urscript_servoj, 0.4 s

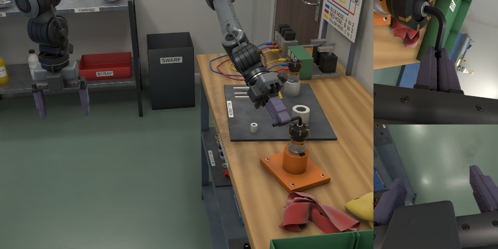R joints 77 12 -98 68 -75 -8 146, 531 -64 253, 0 0 -100, 0 -100 0, 94. L joints -7 28 -3 85 9 -25 -56, 553 489 192, 81 31 -49, 46 18 87, 7. Torso joints 713. Base. Camera 1476 160 764, -85 7 -52, 10 99 -3
servoj([1.3373, 0.2051, -1.7051, 1.1783, -1.3153, -0.1411, 2.5412]) # right
rq_move(0) # right
servoj([-0.1165, 0.4875, -0.0590, 1.4877, 0.1551, -0.4378, -0.9735]) # left
rq_move(236) # left
set_torso([0.713])
set_base([0.000, 0.000, 0.0000])

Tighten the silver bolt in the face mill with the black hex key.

servoj([1.3372, 0.2060, -1.7052, 1.1806, -1.3160, -0.1419, 2.5427]) # right
servoj([-0.1902, 0.6234, -0.0242, 1.4890, -0.0913, -0.2454, -0.9022]) # left
rq_move(255) # left
set_base([0.000, 0.000, 0.0001])
